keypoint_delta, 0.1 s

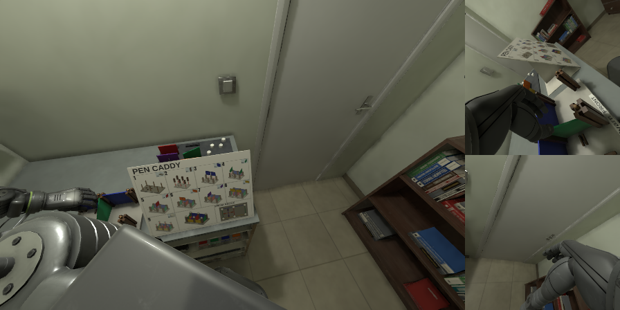R 429 115 255, 0 100 0, 39 0 92, 81, tips 13 -10 103, 18 89 104, 3 90 105, -11 90 102, -24 88 86. L -518 542 228, 1 98 20, -91 9 -39, 20, tips 12 -23 105, 17 -56 105, 3 -55 106, -10 -56 102, -23 -58 91. Base. Head 23 49. Camera 679, 0 75 66, 100 0 0

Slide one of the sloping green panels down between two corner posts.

L499506498506498508502501492t500500500i500500500m500500500l500500501 B500500500
